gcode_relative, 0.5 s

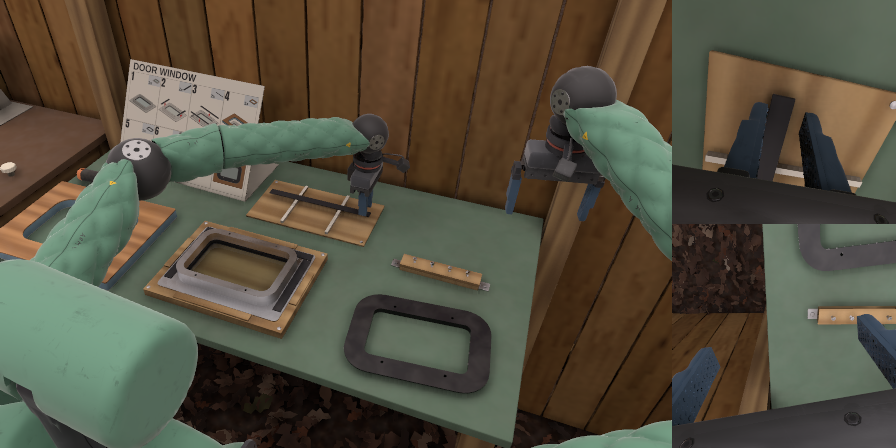R 594 -554 302, 0 0 -100, 0 100 0, 110. L 889 -223 41, 0 0 -100, -97 22 0, 27. Base. Camera -175 -299 870, 76 11 -64, 14 -99 1

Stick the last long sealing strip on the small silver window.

T2 G91 G1 X2.4 Y-1.6 Z-11.5
